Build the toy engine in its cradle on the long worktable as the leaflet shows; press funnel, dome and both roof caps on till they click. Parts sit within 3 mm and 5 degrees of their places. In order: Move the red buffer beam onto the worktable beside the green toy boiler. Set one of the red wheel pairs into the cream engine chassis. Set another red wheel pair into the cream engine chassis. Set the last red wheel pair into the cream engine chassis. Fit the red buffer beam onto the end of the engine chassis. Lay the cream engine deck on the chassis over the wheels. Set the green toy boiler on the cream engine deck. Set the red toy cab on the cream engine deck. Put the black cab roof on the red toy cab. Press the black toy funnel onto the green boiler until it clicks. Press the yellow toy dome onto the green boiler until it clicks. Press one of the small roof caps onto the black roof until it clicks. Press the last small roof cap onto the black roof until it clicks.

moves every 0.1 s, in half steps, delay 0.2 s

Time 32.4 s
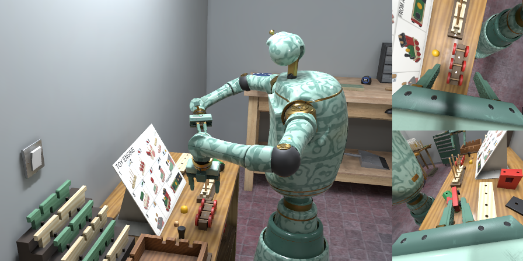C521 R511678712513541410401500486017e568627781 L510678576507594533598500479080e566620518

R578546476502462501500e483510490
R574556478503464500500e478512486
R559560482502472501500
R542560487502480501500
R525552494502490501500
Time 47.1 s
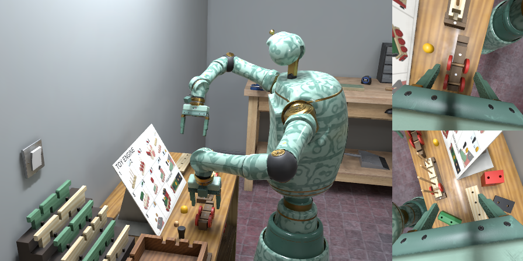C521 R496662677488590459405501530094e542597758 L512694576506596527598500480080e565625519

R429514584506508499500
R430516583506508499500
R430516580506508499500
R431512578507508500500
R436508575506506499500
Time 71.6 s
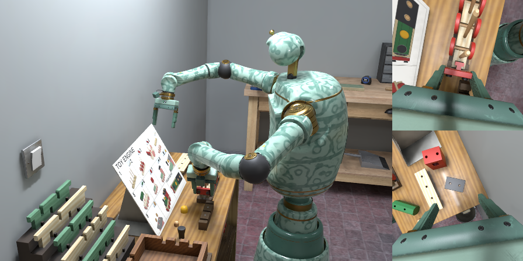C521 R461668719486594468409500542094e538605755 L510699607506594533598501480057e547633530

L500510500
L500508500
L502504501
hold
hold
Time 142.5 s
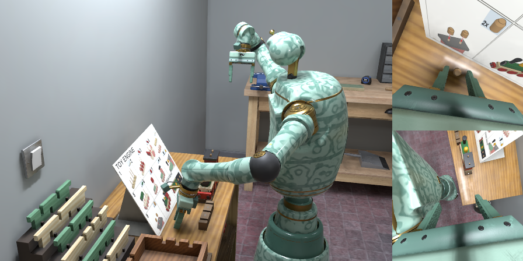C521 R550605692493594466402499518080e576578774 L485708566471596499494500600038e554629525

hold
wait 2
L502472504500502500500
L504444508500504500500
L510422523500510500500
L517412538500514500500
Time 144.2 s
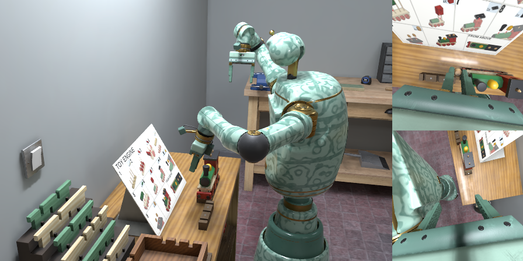C521 R550606692493594466402499518080e576578774 L500668602472596509530500595017e544614531

L543476600500528500500
L541486598500528500500
L539502594501528498500
L536518585501526498500
L525530556502520501500
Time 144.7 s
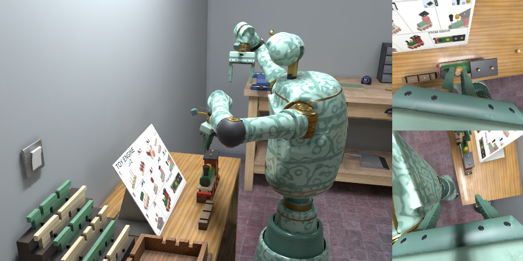C521 R550605692493594466402499518080e576578774 L511660629475596515553500585017e529610549

L512534527502514501500
L506520509
L502506501
hold
hold
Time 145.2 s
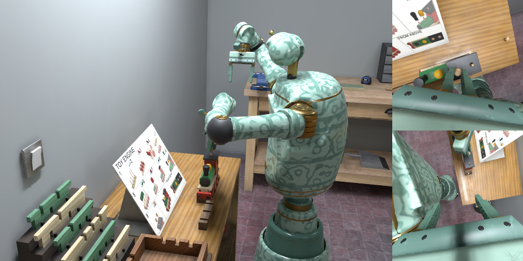C521 R550605692493594466402499518080e576578774 L517666643478596519567500575017e522613560

L501508498
L501514498
L500516500
L500516500
L500516500
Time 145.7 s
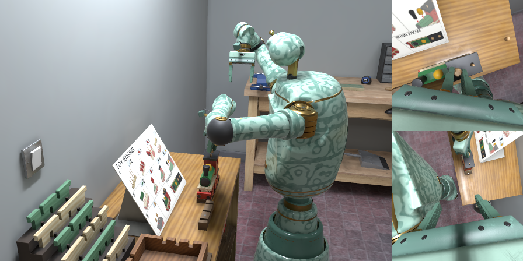C521 R550605692493594466402499518080e576578774 L517668643478596519566500575017e522614560

L501518498
L501520498
L501520498
L500518500
hold
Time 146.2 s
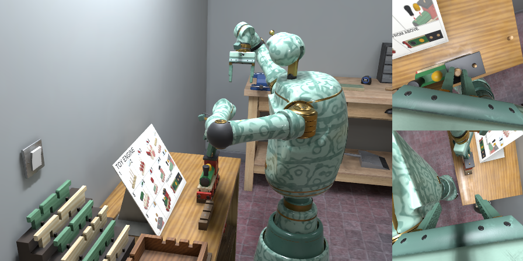C521 R550605692493594466402499518080e576578774 L516672642478595520567500575017e523617560

hold
L500508500
L501502498
L500498500
L500492500
hold
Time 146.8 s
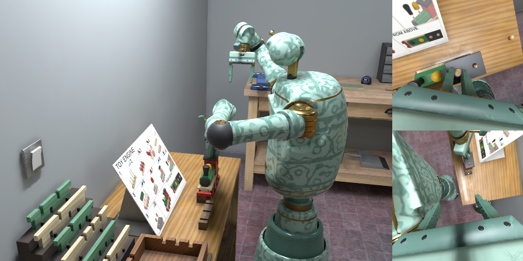C521 R550606692493594466402499518080e576578774 L517673642478596520567500575017e523617560

hold
hold
R488514506500506500500 L501500498
R470532513501512498500 L501504498500500500513
R458558519501514498500
R453580522500516500462 L500496500
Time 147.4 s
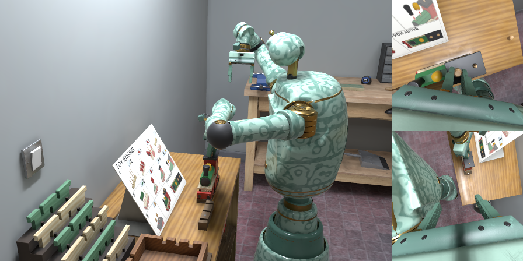C521 R549607692493594467402499520080e576579775 L516673642478596520566500575017e522617560

R455590524502516501500e498538519 L500480497
R459592524503516500500e498536516 L497458488
R463594522502514501500e496540515 L487448460
R463598522502514501500e495542514 L477448435
R466600522502516501500e498540513 L468456416
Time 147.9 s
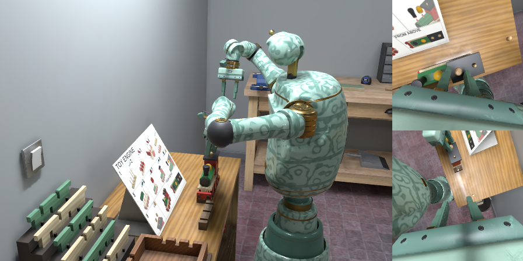C521 R536628698489594469406500534042e574588779 L516668641478596519566500575030e523614558

R472600521502516501500 L467464408500500500540
R476600522502514501500 L467468405499500502540
R478600523503514500500 L465472406497500500521
R480602523501516498500 L464476408498500499500
R482602521500516500500 L467480415
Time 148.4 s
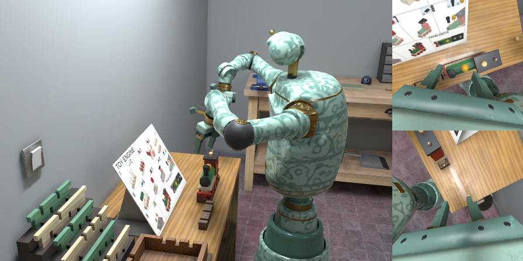C521 R527656704485595472411500546042e573600782 L508657619478595520566500575070e537609538

R486602522502514501500e490532500 L475484434
R489602522502516501500 L482490454
R493600520502516501500 L492496477
R497594518502514501500 L498500493
R500572513502512501500
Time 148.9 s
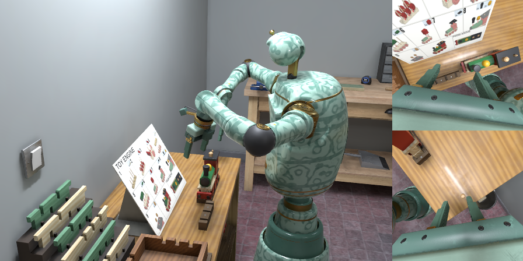C521 R523684710483595475419501559042e570610782 L500652599479596520567500575080e549609527

R500548507500510500500
R500524503500506500500
hold
hold
hold
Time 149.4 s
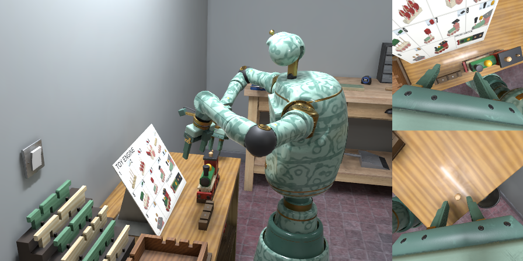C521 R522702713481596477425501566042e567618781 L499652598478596519566500575080e550609527

R494514495
R490528490
R492528491503500500500
R496518495
R498508499
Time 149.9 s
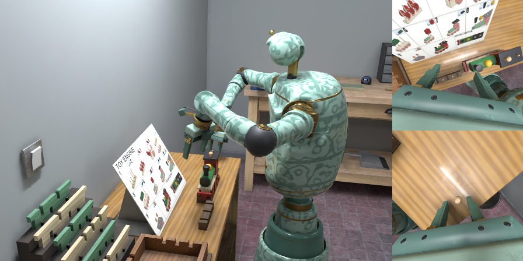C521 R521706712481596478425500566042e564619780 L499652598478596519566500575080e550609527

R500502500e497498498
Re497496498
R501498498499500502460
R502500501500500500460
R502500501500500500469
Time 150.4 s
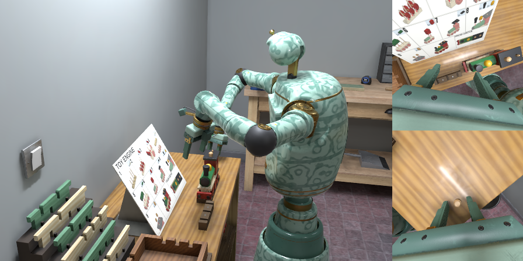C521 R521707711481596479425500566042e562620779 L499652598478596519566500575080e550609527

hold
hold
hold
R500474497
R500446490500498500500
R500424473500496500500
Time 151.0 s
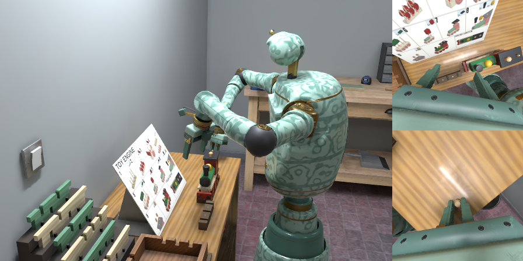C521 R521707712480596478425500566017e562620779 L499652598478596519566500575080e550609527

R499412454500494500500e478454486
R500414440501492498500
R499420429501490498500
R497428420500490500500
R499434414500490500500
